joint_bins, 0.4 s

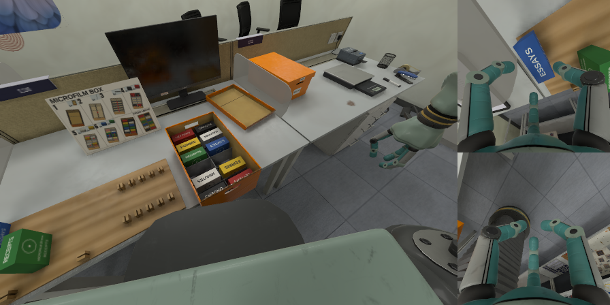R joints 56 100 -53 112 -119 112 -54, 291 -543 230, -2 1 -100, -86 -50 1, 28, tips 0 -22 147, 19 11 147, -19 11 147. L joints 91 84 -100 46 -116 101 -139, 308 773 154, 0 0 -100, 36 -93 0, 72, tips 0 44 147, 38 -22 147, -38 -22 147. Torso joints 347. Base. Head -10 52. Camera 97 -12 624, 60 -11 -79, -17 -98 0

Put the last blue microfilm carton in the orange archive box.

128 128 128 128 128 128 128 51 128 128 128 128 128 128 128 128 128 120 127 127 127 138 118 132 128 128 128 128 128 128 128 128 128 128 128 128 128 128 128 128
